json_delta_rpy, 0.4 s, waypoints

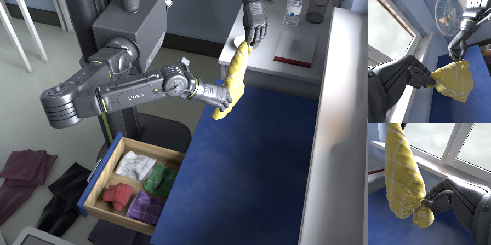R 448 -248 414, 12 43 -90, 98 9 18, 0, tips 13 38 102, 18 48 105, 4 45 104, -10 42 102, -23 44 92. L 489 -110 535, 0 -12 -99, -54 84 -10, 0, tips 12 -35 106, 17 -43 106, 3 -40 106, -10 -38 102, -23 -40 91. Base. Camera 606 -992 1217, -23 60 -77, 95 32 -3

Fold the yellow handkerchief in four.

{"right": {"position": {"x": -1.9, "y": 2.6, "z": -4.3}, "rotation": {"roll": 0.6, "pitch": 0.5, "yaw": 0.0}, "thumb": {"thumb_x": 1.1, "thumb_y": 12.5, "thumb_z": -5.9}, "index": {"index_x": -1.1, "index_y": -10.5, "index_z": -4.3}, "middle": {"middle_x": 0.3, "middle_y": -3.2, "middle_z": -1.3}, "ring": {"ring_x": 0.0, "ring_y": 0.4, "ring_z": 0.0}, "little": {"little_x": 0.1, "little_y": 0.0, "little_z": 0.0}}, "left": {"position": {"x": -0.3, "y": 0.2, "z": 1.3}, "rotation": {"roll": 0.3, "pitch": -0.5, "yaw": -0.6}, "thumb": {"thumb_x": 3.2, "thumb_y": -26.2, "thumb_z": -10.8}, "index": {"index_x": -0.3, "index_y": 14.3, "index_z": -6.0}, "middle": {"middle_x": 1.5, "middle_y": 7.8, "middle_z": -4.2}, "ring": {"ring_x": 0.0, "ring_y": 0.1, "ring_z": 0.0}, "little": {"little_x": 0.1, "little_y": 0.0, "little_z": 0.0}}, "base": {"forward": -0.2, "left": -0.1, "turn_left": 0.0}}
